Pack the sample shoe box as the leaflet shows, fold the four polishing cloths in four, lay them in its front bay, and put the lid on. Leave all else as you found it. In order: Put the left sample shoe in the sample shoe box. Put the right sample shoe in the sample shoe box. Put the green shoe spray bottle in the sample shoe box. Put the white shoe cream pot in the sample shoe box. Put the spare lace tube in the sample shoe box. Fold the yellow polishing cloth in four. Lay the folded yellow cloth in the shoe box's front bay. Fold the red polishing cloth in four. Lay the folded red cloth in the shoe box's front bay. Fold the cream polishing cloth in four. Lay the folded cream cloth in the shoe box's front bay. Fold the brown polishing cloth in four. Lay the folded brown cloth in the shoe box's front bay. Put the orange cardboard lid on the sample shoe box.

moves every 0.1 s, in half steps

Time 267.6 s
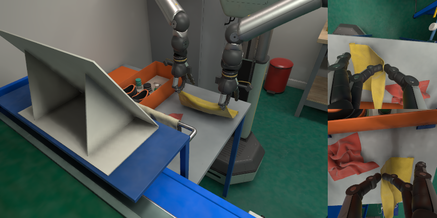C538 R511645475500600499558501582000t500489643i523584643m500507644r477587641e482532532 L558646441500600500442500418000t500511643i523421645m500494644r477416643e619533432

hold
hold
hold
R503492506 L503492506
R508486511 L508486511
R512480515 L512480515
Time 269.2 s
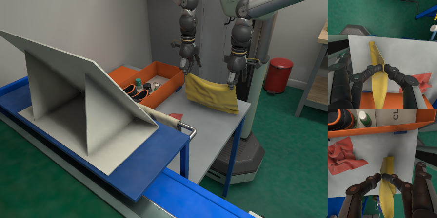C538 R521628490500600500558500581000t500489643i523584643m500507644r477587641e479522540 L568629457500600500442500418000t500511643i523421645m500494644r477416643e627523431

R518472530 L520474531
R520472531 L521474529
R520472531503500499500 L519472528503500499500
R520474531 L520474531
R521474529501500498500 L520474531501500498500
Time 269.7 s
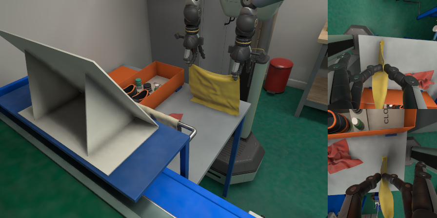C538 R526620498500600501558499581000t500489643i523584643m500507644r477587641e478518544 L573622464500600501442501418000t500511643i523421645m500494644r477416643e630519431

R520474531501500498500 L521474533502500496500
R521476533504500497500 L521474533e503478504
R521476533 L519474533503500499500
R520476531 L519476533
R521476533503500499500 L522478532501500498500
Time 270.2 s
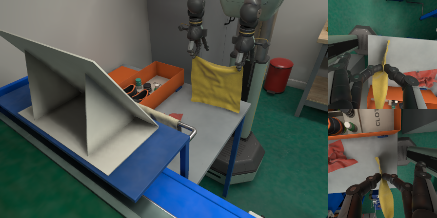C538 R531614506502600502558497581000t500489643i523584643m500507644r477587641e477514547 L578616473501600502442503418000t500511643i523421645m500494644r477416643e631514432

R521476533 L522478532502500496500
R520480531503500499500 L519478533
R517482527m500492497 L516480529503500499500
R514486521501500498500 L514486521
R510490516 L510490514
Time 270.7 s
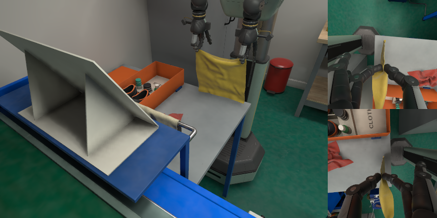C538 R536609513503600504558495581000t500489643i523584643m500506645r477587641e477511549 L583611480502600504442505418000t500511643i523421645m500494644r477416643e632511433

R506494510 L506494510
Re505492498
Rt500506498
hold
Rm500491496
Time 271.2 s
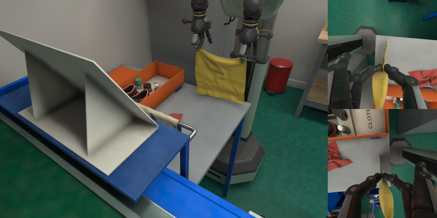C538 R536609514503600504558495581000t500489643i523584643m500507645r477587641e478510550 L583610480503600504442505418000t500511643i523421645m500494644r477416643e632511433

hold
hold
hold
hold
hold
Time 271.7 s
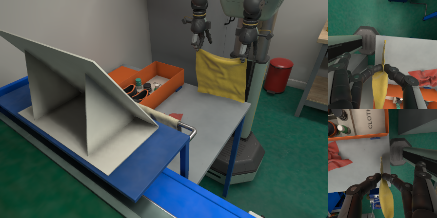C538 R536609514503600504558495581000t500489643i523584643m500507645r477587641e477510550 L583610480503600504442505418000t500511643i523421645m500494644r477416643e632511433

hold
hold
hold
hold
hold
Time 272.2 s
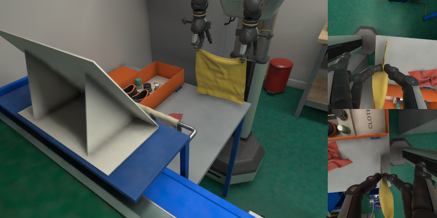C538 R536609514503600504558495581000t500489643i523584643m500507645r477587641e477510550 L583610480503600504442505418000t500511643i523421645m500494644r477416643e632511433

hold
hold
hold
hold
R504502502 L502504501
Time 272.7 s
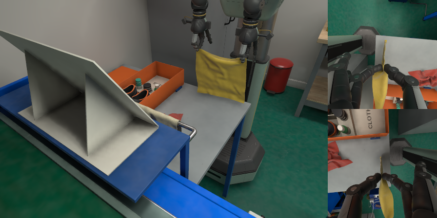C538 R536609514503600504558495581000t500489643i523584643m500507645r477587641e477510550 L583611480503600504442505418000t500511643i523421645m500494644r477416643e632511433

R504506502 L502510501
R503512499499500502500 L503516499497500501500
R504514497496500503500 L503520499
R502514496496500503500 L504522497496500503500
R501514498496500503500 L502522496496500503500
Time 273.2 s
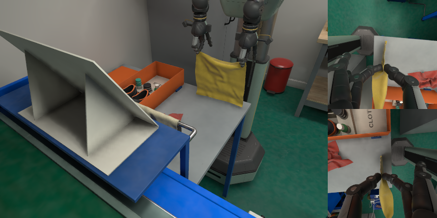C538 R536613513502600502558497581000t500489643i523584643m500507645r477587641e478512547 L583616479501600502442502418000t500511643i523421645m500494644r477416643e630514432

R501512498496500503500 L501518498496500503500
R499510497496500503500 L499512497496500503500
R497506494 L497508494
R494504490 L492506489e500500500
R491504486 L490502486
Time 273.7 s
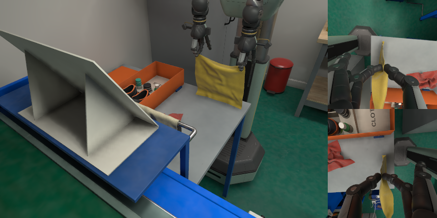C538 R535615511500600500558500581000t500489643i523584643m500507645r477587641e478514546 L582619477500600500442500418000t500511643i523421645m500494644r477416643e629516432

R489502483 L489502483
R485502481 L488502480
R485502481 L486502479
R488502480 L485502481
R488502480 L487502482
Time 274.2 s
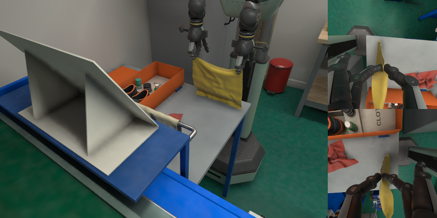C538 R531616505500600500558499581000t500489643i523584643m500507645r477587641e477515546 L578620471501600500442501418000t500511643i523421645m500494644r477416643e630517431

R489504483 L489504483
R490506486 L489506483
R490506486 L490508486
R490508486 L490508486
R490510486 L490508486
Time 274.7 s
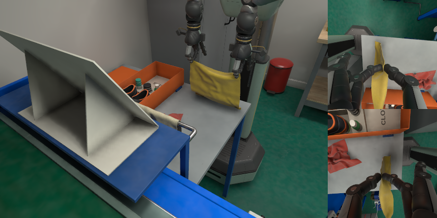C538 R527618500500600500558500581000t500489643i523584643m500507645r477587641e477517545 L574622466501600500442501418000t500511643i523421645m500494644r477416643e629518431

R490510486 L490510486
R491508486 L491510486
R493508487 L492508489
R494506490 L493506492
R497504494 L497504494
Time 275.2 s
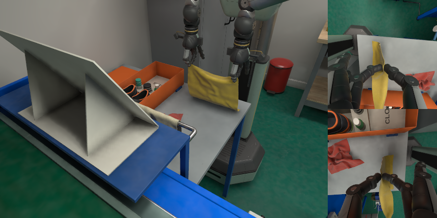C538 R524621496500600500558500581000t500489643i523584643m500507645r477587641e477519544 L572625463501600500442501418000t500511643i523421645m500494644r477416643e628520431

hold
hold
hold
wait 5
R498502499e501496498 L498502499
R496506495 L496506495
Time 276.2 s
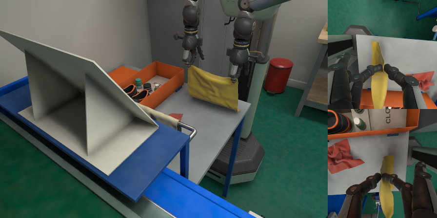C538 R524622496500600500558500581000t500489643i523584643m500507645r477587641e478518544 L571626462501600500442500418000t500511643i523421645m500494644r477416643e628521431

R494508490 L494510490
R493512487 L491512486
R490514486 L490514486
R490516486 L488516485499500502500
R489516483 L488518485
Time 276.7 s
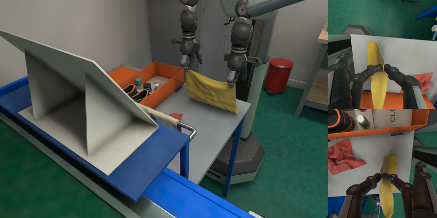C538 R521626491500600500558500581000t500489643i523584643m500507645r477587641e478521542 L568630458500600500442500418000t500511643i523421645m500494644r477416643e627523431

R489516483 L489518483e490506502
R488516485 L489516483
R488518485 L489516483
R489518483 L488516485
R489516483497500501500 L489516483499502502500
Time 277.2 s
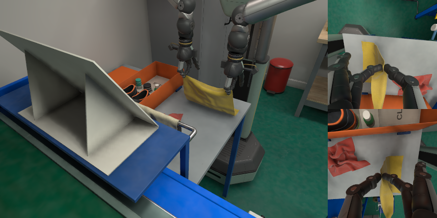C538 R517631486500600500558500581000t500489643i523584643m500507645r477587641e479524539 L564635453500600500442500418000t500511643i523421645m500494644r477416643e624526431

R489516483 L489518483
R489516483 L489518483
R489516483 L489516483
R488518485 L489516483
R488518485 L488518485
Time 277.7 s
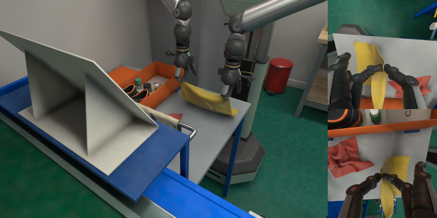C538 R514636481500600500558500581000t500489643i523584643m500507645r477587641e480527537 L561640447500600500442500419000t500511643i523421645m500494644r477416643e622529431

R489516483 L488518485
R489516483 L489516483
R489518483 L489516483
R490516486 L490516486
R490512488 L491514486
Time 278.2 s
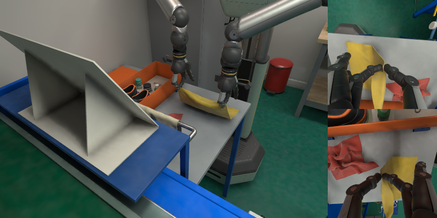C538 R510641476500600500558500581000t500489643i523584643m500507645r477587641e481531534 L557645443500600500441500419000t500511643i523421645m500494644r477416643e619533432

R494510490 L494510490
R497506494 L497506494
R498502499
R500500500500500500500e506494492 L502500501
Re506494492
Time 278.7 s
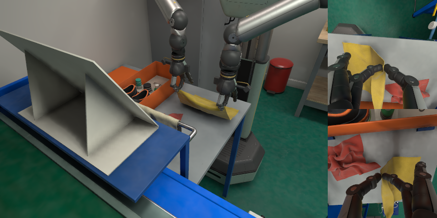C538 R509643475500600500558500581000t500489643i523584643m500507645r477587641e482531533 L556647441500600500442500419000t500511643i523421645m500494644r477416643e618534432

hold
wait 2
L501498503
R504498505 L503498504
R505500507501500498500 L505500507501500498500
R508502511503500499500 L509502509
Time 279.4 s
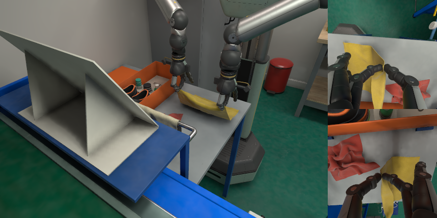C538 R510643475501600500558500581000t500489643i523584643m500507645r477587641e482531533 L557647442500600500442500419000t500511643i523421645m500494644r477416643e618534432

R513506514503500499500 L510504512503498499500
R516508517504500497500 L513504514504498497500
R517508520504500497500 L515504515504500497500
R517508520504500497500 L516504517504500497500
R517508520504500497500 L518506518504500497500
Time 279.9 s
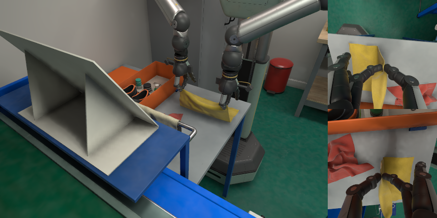C538 R514646480503600503558496581000t500489643i523584643m500507645r477587641e482533533 L560649446502600503442504419000t500511643i523421645m500494644r477416643e619535432

R517508520504500497500 L516506517504500497500
R517510520504500497500 L516506517504500497500e498500499
R517510520504500497500 L516506517504500497500
R517510520504500497500 L516506517504500497500
R517510520504502497500 L518508518505500496500
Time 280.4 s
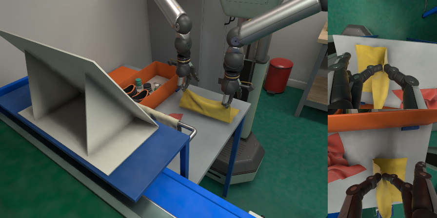C538 R518649485505600507558491581000t500489643i523584643m500507645r477587641e482535533 L564651450505600507442509419000t500511643i523421645m500494644r477416643e620536431

R517508520505502498500 L518508518505500496500
R517508520505500498500 L518508518504502497500
R517510520505500496500 L516506517505502498500
R517510520505500496500 L516506517
R517510520504502497500 L516508517504500497500
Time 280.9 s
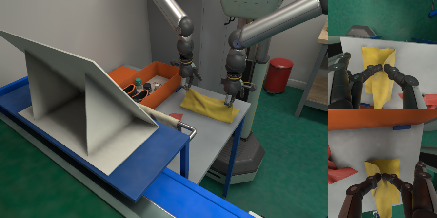C538 R522651490508599512558486580000t500489643i523584643m500507645r477587641e482538533 L569653455508599511442513420000t500511643i523421645m500493644r477416643e621538431

R515510519504502497500 L516510517505500496500
R515510519504500497500 L516510517505502496500
R515512519504500497500 L514510516504502497500
R515514519504500497500 L513510514504500497500
R514514516506502497500 L513512514505500498500
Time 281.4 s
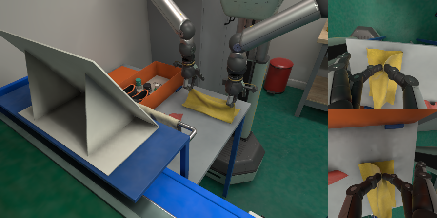C538 R526655495511598515558481579000t500489643i523584643m500507645r477587641e482541533 L572656459511598515442519421000t500511643i523421645m500493644r477416643e621541431

R514514516506502497500 L513514514505502498500
R514516516504500497500 L513514514505502496500
R511518517504500497500 L511514513505500496500
R510518516504502497500 L511516513504500497500
R512520515504502497500 L511516513504500497500
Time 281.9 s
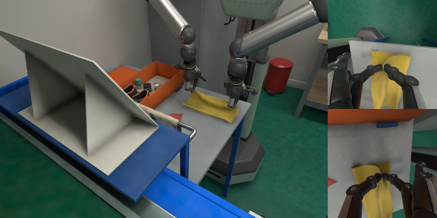C538 R529660499514597519559476577000t500489643i523584643m500507645r477587641e482545532 L575661462514597519442524422000t500511643i523421645m500493644r477416643e621545431

R512520515505500496500 L511516513505502498500
R511518513506500497500 L510518512505502498500
R511520513 L510518512504500497500
R511520513504500497500 L510518512504500497500
R510520512 L508516511504500497500
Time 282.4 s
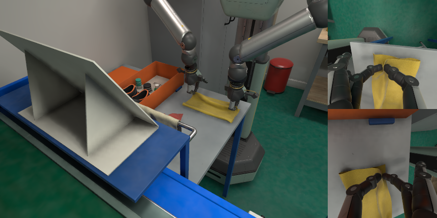C538 R532666502517596524558471576000t500489643i523584643m500507645r477587641e484550531 L578666465517596524442529424000t500511643i523421645m500493644r477416643e621549432

R508518511504500497500 L509516509504500497500
R505514507 L508512506
R505512507 L506510505501500498500
R504508505
R503502504501500498500
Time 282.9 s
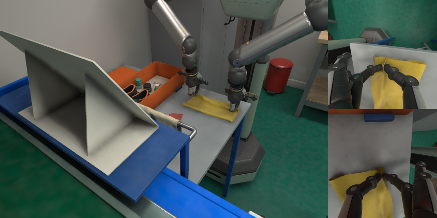C538 R533670504518595525558469576000t500489643i523584643m500507645r477587641e485553531 L579669466518595525442531424000t500511643i523421645m500493644r477416643e620551432

hold
L501500503
hold
hold
L502498501
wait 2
R500500500499500502500
R500500500496500503500 L503500504499500502500
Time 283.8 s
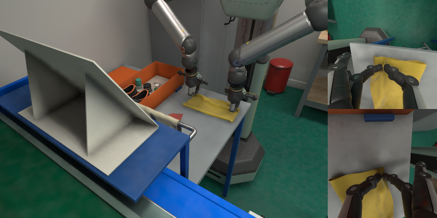C538 R533670504518595525558470576000t500489643i523584643m500507645r477587641e485553531 L579669466518595525442531424000t500511643i523421645m500493644r477416643e620552432

R501502503495500504500 L503502504495500504500
R501502503495500504500 L504502505495500504500
R500502500494500503500 L506502505495500504500
R500504500494500503500 L504502505493500505500e498494499
R500504500493500505500e502498496 L503502506493500505500
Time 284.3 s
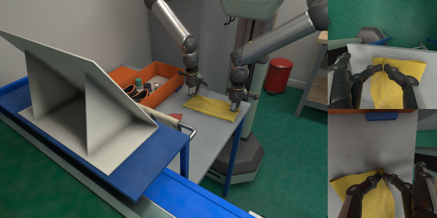C538 R533671504514597520559476577000t500489643i523584643m500507645r477587641e484554532 L580670467514597520441524423000t500511643i523421645m500493644r477416643e621551432

R500502500493500505500 L502500505495500504500
R500500500 L504502505496500503500
R501502503497500501500
L502500501497500501500
hold
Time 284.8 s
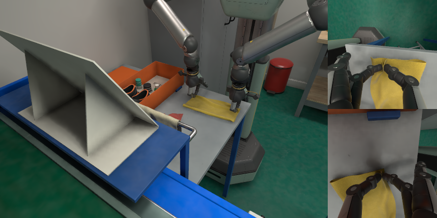C538 R533672503512598517559479578000t500489643i523584643m500507645r477587641e484553532 L580671467512598517441521422000t500511643i523421645m500493644r477416643e622551432

L501498503
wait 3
R502498501499500502500
Ri500505497r500503498 L502498501499500502500
R502498501496500503500t500504499m500494498r500504497 L503498504496500503500
R501500503495500504500t500499500i500510493m500501500r500508494 L503500504496500503500m500507497r500495497
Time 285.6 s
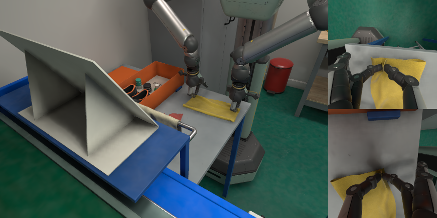C538 R533671503511598516560481578000t500489644i523586642m500507645r477588641e484553532 L580671467511598516440519422000t500511643i523421645m500493644r477416643e622551432

R503500504495502504500t500496501i500513491m500506501r500513490 L503500504496500503500t500497499i500494497m500504499e507510499
R503500504496502503500m500506501r500513490 L503500504495500504500t500501500i500484490m500497501r500490493e510512498
R503498504496500503500t500494501i500509493m500508501 L503500504494500503500t500506501i500483490m500491502r500487491e507508499
R501498503495500504500t500497501m500504501r500507494 L501498503494500503500t500504501i500487491m500493502
R501500503494500503500t500495501m500505501 L503498504495500504500t500507501i500489491m500492502r500491493
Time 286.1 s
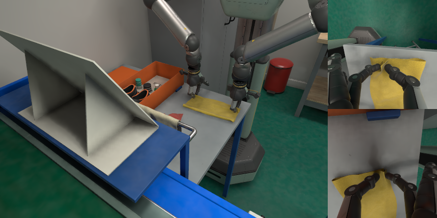C538 R533671503508599512561486578013t500484645i523597634m500514646r477599632e483553533 L580671468508599511440514422010t500515644i523405635m500487646r477406636e624552431

R503500504494500503500t500497500i500504496m500502500r500504496 L504500505496500503500t500503501m500497501
Rt500494500m500505500 L503500504496500503500t500506500m500495500
R502500501496500503500t500499500i500504496m500501500 L501500503496500503500t500502500m500498500r500496497
Rt500496500i500504496m500504500r500504497 L501500503496500503500t500505500m500495500r500496496
R503498504499500502500i500507494 Lt500504500m500496500r500496496
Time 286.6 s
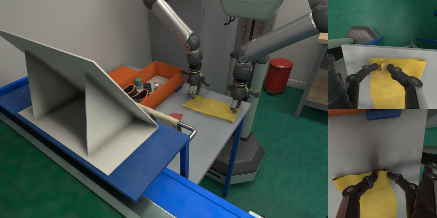C538 R533672504505600508561490579021t500480645i523598634m500518647r477600631e483553533 L580671468505600508439510421021t500520645i523398629m500482647r477400632e625553431

R501498503499500502500t500497500r500502498
Ri500504496 Lm500498500
hold
hold
R502490501496498503500 L502490501496500503500
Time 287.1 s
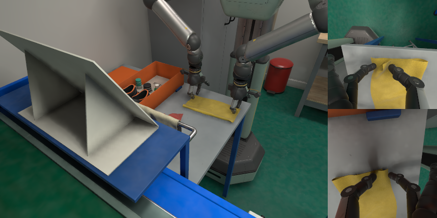C538 R533672504505600507561491579026t500478645i523602629m500521647r477603629e483553533 L581671468505600508439509421027t500523645i523398629m500478647r477398629e625553431

R504478502494498503500 L502480501493498505500
R501468503491498504500 L503470499490498506500
R501460503490498506500 L504462497487498507500
R498456499493504505500 L504458493
R497458496496512503500 L506458489497498501500
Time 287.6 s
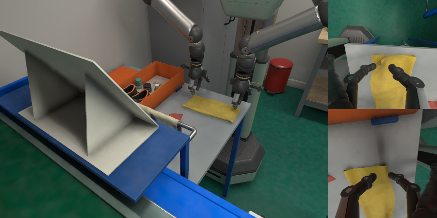C538 R533663504501600500561499579026t500477645i523602629m500521647r477603629e481548535 L581663467500600500440500420028t500523645i523398629m500478647r477397629e628548430

R497458492499514502500 L505458482
R497460492500516500500e497474501 L508458477
R494462490500518500500e497472501 L509458473500498500500
R493464487500516500500 L511460470e525464495
R491466486500516500500 L512462464
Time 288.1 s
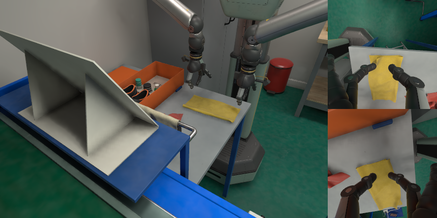C538 R531653500500600500572500569026t500477645i523603629m500521647r477603629e480541536 L583652460500600499441499419028t500523645i523398629m500478647r477397629e634539428

R490468486500516500500 L512464459
R490474484500516500500 L512468459
R490478484500514500500 L511472461
R493484487500510500500 L510478467
R496490491500508500500 L509486478
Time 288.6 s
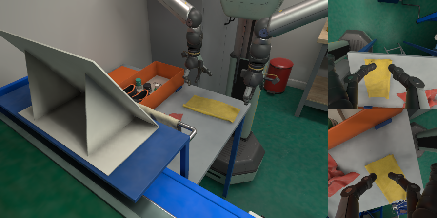C538 R528646496500600500581500559026t500477645i523603629m500521647r477603629e479537537 L586644449500600500441500419028t500523645i523398629m500478647r477397629e644532427

R497494496 L506492489
hold
hold
R501500503
hold
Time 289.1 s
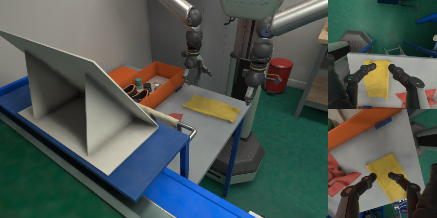C538 R528646495500600500582500557026t500477645i523603629m500521647r477603629e479537536 L586643447500600500441500419028t500523645i523398629m500478647r477397629e645531427

hold
Rt500497501i500499501m500503501r500499501
Rt500485505i500492507m500515504r500492507
Rt500469505i500482513m500531504r500482513
Rt500456501i500476515m500545500r500478514
Rt500460496i500479511m500535497r500481510
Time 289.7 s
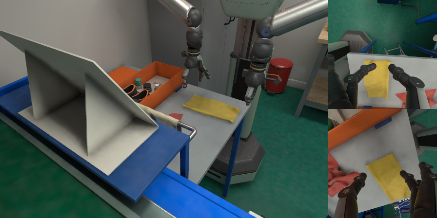C538 R528646495500600500582500557096t500444650i523583643m500558651r477584642e479537536 L586643447500600500441500419028t500523645i523398629m500478647r477397629e645532427

Ri500487506m500524495r500487506
Rt500485495
Rm500505498
Rt500497499
R502498501500502500500t500501500i500498501m500499500r500498501
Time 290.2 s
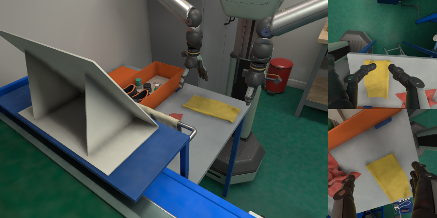C538 R528646495500600500582500557126t500425645i523574646m500574647r477574647e479537536 L586643447500600500441500419028t500523645i523398629m500478647r477397629e645532427

R502498501500506500500t500505502i500496501m500497501r500496501 L500500504
R502498501500510500500t500502500i500497500m500497500r500497500 L501502507t500499500m500502500
R503498499500516500500t500501500i500499500m500499500r500499500 L500504509500502500500t500496499i500502502m500508498r500503503
R504498497500520500500t500504502i500499501m500498501r500499501 L500506509t500499500i500499500m500501500r500500501
R504498497500522500500t500501499i500498499m500498499r500499499 L500508509500502500500t500496499i500501501m500505498r500501501
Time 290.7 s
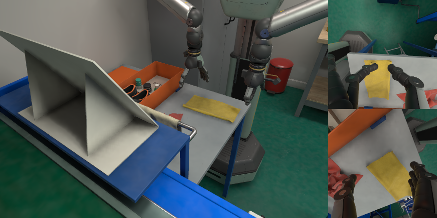C538 R529646494500600500589500545124t500429647i523571647m500571647r477571648e479537536 L586645449500600500441500420022t500521644i523398629m500482646r477398630e644532427

R504498497500522500500t500502499i500496500m500496500r500497500 L501508512500504500500t500500501i500499500m500499501r500499499
R505498496500522500500t500501498i500497499m500497499r500497499 L500508513t500499500m500502500
R505500496500524500500t500502499i500496500m500496500r500497500 L498508512500502500500t500496499i500504503m500506499r500500499
R504500497500524500500t500503500i500496500m500496500r500496500 L499508511499504502500t500500501i500501500m500499500r500498498
R505498498500524500500t500506500i500496500m500496500r500494500 L499508511t500497499i500499499m500503499r500498498
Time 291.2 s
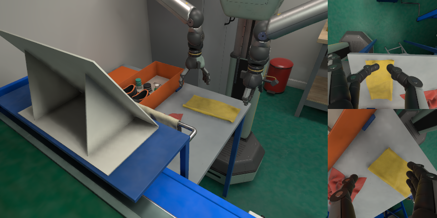C538 R530646493500600500597500524114t500432645i523564647m500564647r477565647e480539535 L586647451500600499438499422017t500519645i523402634m500485645r477402633e642534427

R506498497499524502500i500496500m500496500r500496500 L498508512500502500500t500500501i500495496m500497501r500496496
R506498497499522502500t500505500i500496500m500496500r500495500 L498508512500504500500m500499501
R506498497500522500500t500507500i500496500m500496500e505500491 L499510511t500497499i500498498m500504499r500497497
R506498497500522500500t500509500i500494500m500496500r500494500 L498510512500502500500t500498500i500498498m500501501r500496496e488504501
R508498497498522499500i500496500m500496500r500497500 L498510512500504500500t500497499i500500499m500503499r500496496
